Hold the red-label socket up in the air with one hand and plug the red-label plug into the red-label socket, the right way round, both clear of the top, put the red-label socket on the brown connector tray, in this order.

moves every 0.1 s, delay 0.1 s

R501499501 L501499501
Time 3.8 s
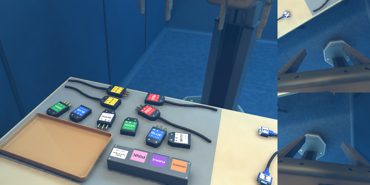C535 R513590532500600500422500563128e462542597 L588588477500600500422500563128e665533444

B502500501
B508499504
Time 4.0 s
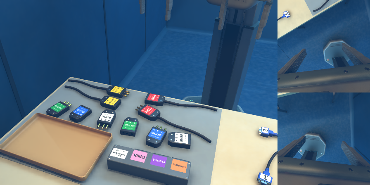C535 R513590532500600500422500563128e462542597 L588588477500600500422500563128e665533444

B517498509
B526497514
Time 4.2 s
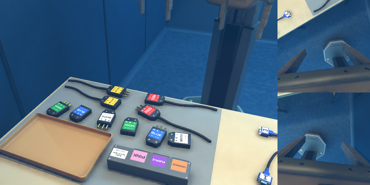C535 R512590529500600500421500562128e460542593 L588587475500600500421500562128e665533443

B534496518
B541495521
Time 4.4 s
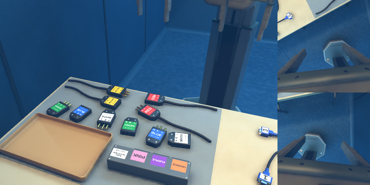C535 R509590521500600500420500560128e456542584 L586588469500600500420500560128e664533439

B546495524
B550495526
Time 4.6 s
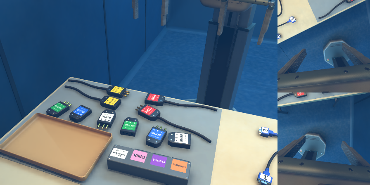C535 R505590510500600500418500557128e450542572 L583588460500600500418500557128e662533434

B553494528
R501499501 L501499501 B555494529
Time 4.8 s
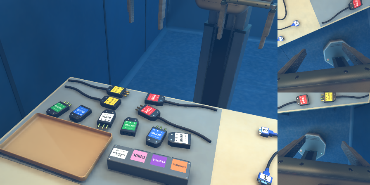C535 R501590498500600500416500554128e443542557 L581588451500600500416500554128e661533428

B556494530
B554494529
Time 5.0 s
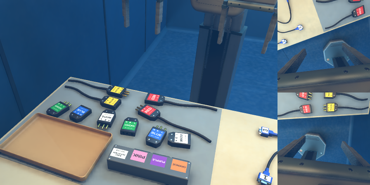C535 R497590485500600500413500550128e437542541 L579588442500600500413500550128e661533421

B551494527
B546495524
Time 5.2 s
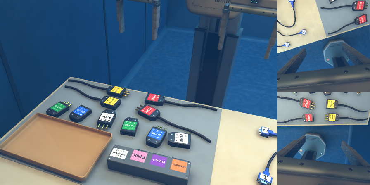C535 R494590472500600500412500547128e432542526 L578588432500600500412500547128e660533415

B541496522
B534496519
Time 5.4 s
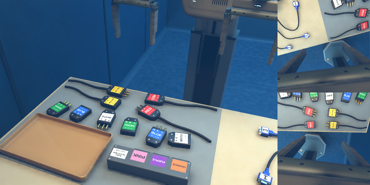C535 R492590462500600500410500544128e428542514 L577588425500600500410500544128e660533410

B527497514
B519498509
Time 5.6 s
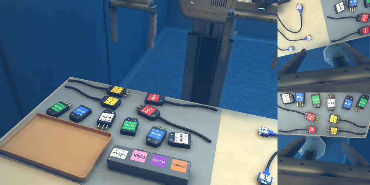C535 R491590454500600500409500542128e426542505 L577588419500600500409500542128e660533407

B510499505
hold
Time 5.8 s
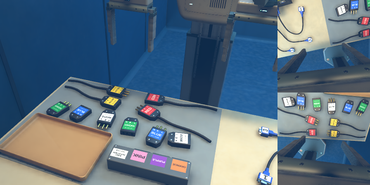C535 R490590451500600500409500541128e425542502 L576588417500600501409500541128e660533406

hold
hold
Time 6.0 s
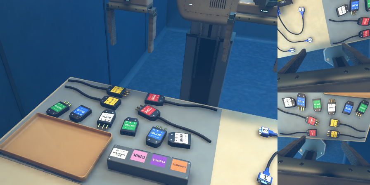C535 R491590452500600500409500541128e425542502 L577588418500600500409500541128e660533406

hold
hold
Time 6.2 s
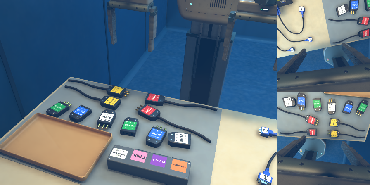C535 R491590452500600500409500541128e425542502 L577587418500600500409500541128e660533406

hold
hold
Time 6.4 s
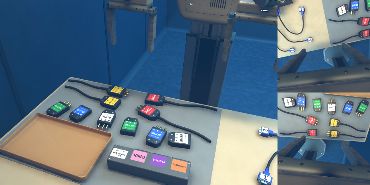C535 R490590452500600500409500541128e425542502 L577588417500600500409500541128e660533406

hold
R502502502499504500460e501494500 L499500501500496500460
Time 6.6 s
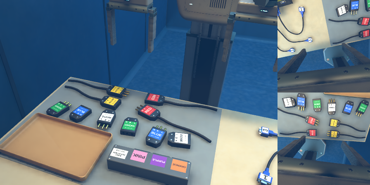C535 R491590452500600500409500541128e425542502 L577588417500600500409500541128e660533406

R504507501499509501460e500491500 L497501501500491500460
R508515500498518501460e502495497 L493503500499482500460
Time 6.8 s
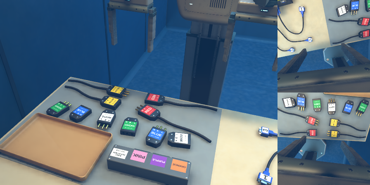C535 R491591452500600499411500545092e425540502 L576588417500600500407500537092e659533406

R512523500498526501472e504503493 L490504500499473500472
R515530500497535502500 L487506500498464501500
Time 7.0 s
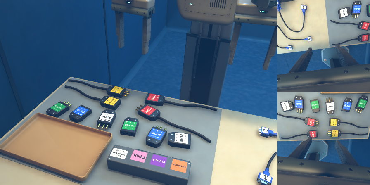C535 R493595452499600498418500557064e425540501 L575589417500600500403500524064e658533405

R517535500497541503500 L484507499498459501500
R518537500497544504500 L484508499498456500500
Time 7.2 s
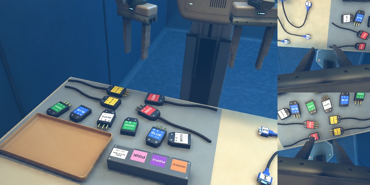C535 R496602452496600497438500579064e427543498 L571590417500600498400500493064e655533404

R519537501497545504500 L484509499498455500500
R518538502498545505500 L484509500498454500500e478498496
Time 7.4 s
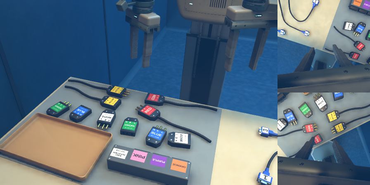C535 R499607451493600497456499590064e430546494 L569592416501600498404500473064e652533403

R518538502498544505500 L484508500498454500500
R518540502499542505500 L483508501499455500500
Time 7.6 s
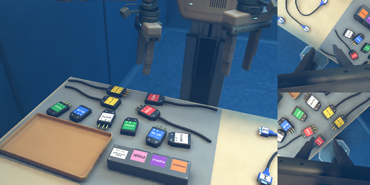C535 R502614452489599499481499598064e433551490 L566594416502600497415500447064e648532403

R516541502499539504500 L484507500499456499500
R513542502499532503500 L485507500499459499500
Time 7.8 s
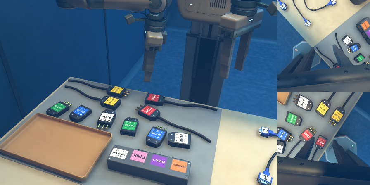C535 R505621452487599501506499600064e437556486 L564595416503600498432500427064e644532402

R510540502500523503500 L487506500499463499500
R506533502500513502500 L490505501499472500500
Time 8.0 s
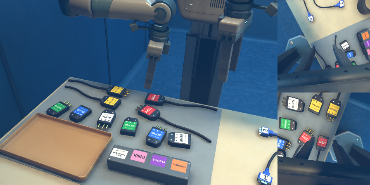C535 R507629452485599504522500598064e440561485 L561596416505600498451501413064e641533401

R503524502500506501500 L494503501499481500500
R501513501 L497501501499490500500
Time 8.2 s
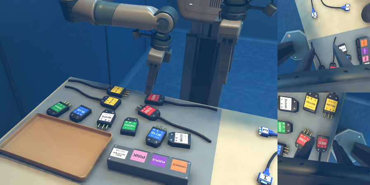C535 R507634452485599505527500596064e441565484 L560597416505600498464500407064e639533401

hold
hold
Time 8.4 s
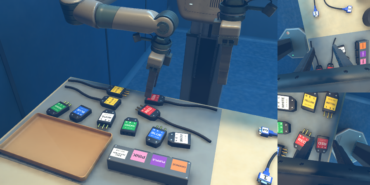C535 R507636452485599505527500596064e441566484 L559597416505600498467500405064e639533401

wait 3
R500498502 L501499502
L501498502
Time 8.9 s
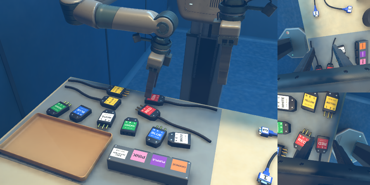C535 R507635452485599504527500596064e441566484 L559597416505600498467500406064e639533401

hold
hold
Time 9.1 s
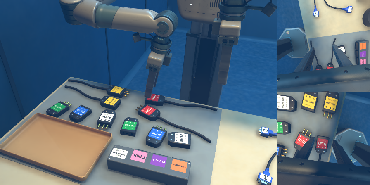C535 R507635452485599504527500596064e441566485 L559597416505600498467500406064e639533401

hold
R501505500500501500500
R502511499
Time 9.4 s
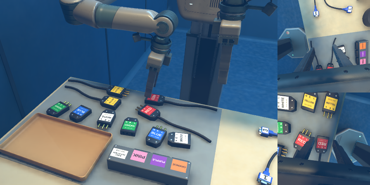C535 R507635452485599504527500596064e441566485 L559597416505600498467500406064e639533401

R502519499499502500500
R501522499
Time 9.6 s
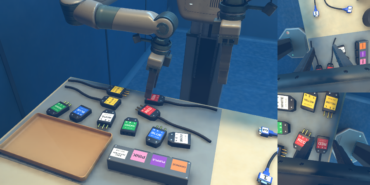C535 R508638452485599505528500596064e441568485 L559597416505600498467500406064e639533401

R501521500
R500515501 L500499502
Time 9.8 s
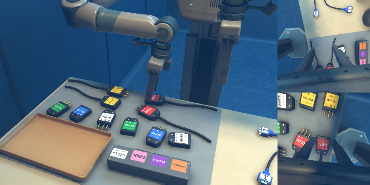C535 R508642452485599504529500596064e442570485 L559597416505600498467500406064e639533401

R500508501
hold
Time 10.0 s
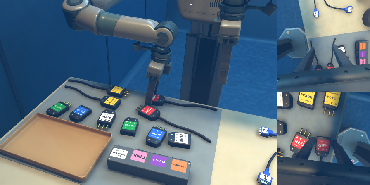C535 R508644452485599504529500596064e442572485 L559597416505600498467500406064e639533401

hold
hold
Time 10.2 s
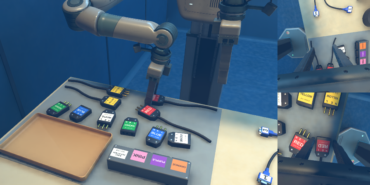C535 R508645451485599504529501596064e442572485 L559597416505600498467500406064e639533401

R500500501500500500460
R500500501500500500460
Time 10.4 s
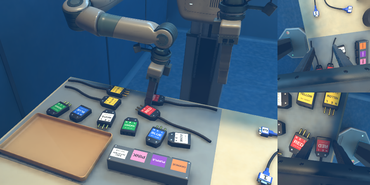C535 R508645451485599504529501596063e442572485 L559597416505600498467500406064e639533401

R500500501500500500460
R501499502500500500490
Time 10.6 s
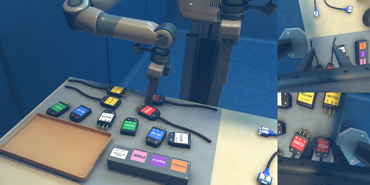C535 R508645451485599504529501596050e442572486 L559597416505600498467500406064e639533401

R501498502500500500490
R501492501500500500490
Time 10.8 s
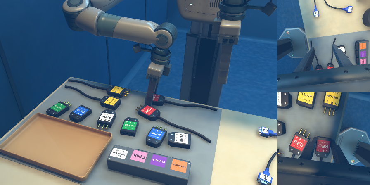C535 R508645452485599504529501596050e442572486 L559597416505600498467500406064e639533401

R500483501e498487497
R500467500
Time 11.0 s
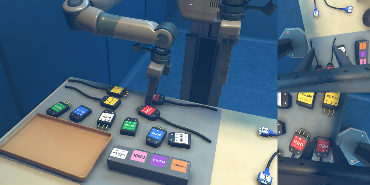C535 R508643452485599504529501596050e442570485 L559597416505600498467500406064e639533401

R499452501 L500499501
R498442500500504500500e494456494 L498500502500497500500
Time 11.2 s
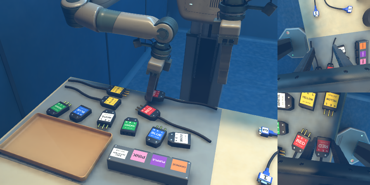C535 R508636452485599504529501596050e441566484 L559597416505600498467500406064e639533401

R495440499501509500500e494449495 L496502502500493500500
R490450498501519500500e494455499 L491505504500484499500
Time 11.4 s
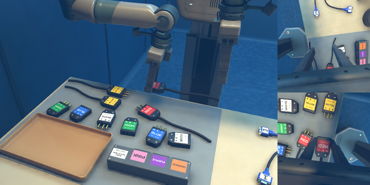C535 R507626451485599504533501594050e440557483 L559597416505600498470500405064e638533401

R486463497501528500500 L485508505500475499500
R480479495500537500500 L479511508500466499500e473500499
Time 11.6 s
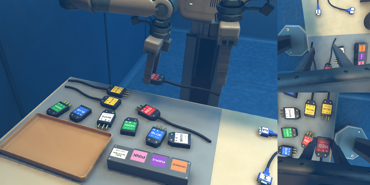C535 R505618451486599507547500589050e439550484 L557599417506600499483500402064e635533401

R476490493500543500500 L475512509499459499500e471502499
R474496492500547500500 L473513510499456499500e470505499
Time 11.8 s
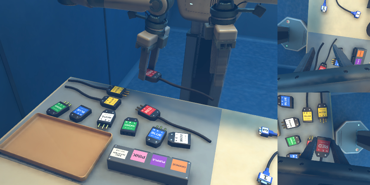C535 R501616449488599511567500574050e436549486 L553601418507600501506500400064e631533401

R475498492499548500500 L472514510500454499500e469507500
R476498492499549500500 L472515510501454499500
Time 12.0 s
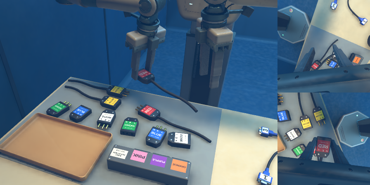C535 R496616448492599514586500551050e434549489 L548603419508600502533500406064e625534400

R476498492499549500500 L472515509501454499500
R475497491499549500500 L472513509501454499500
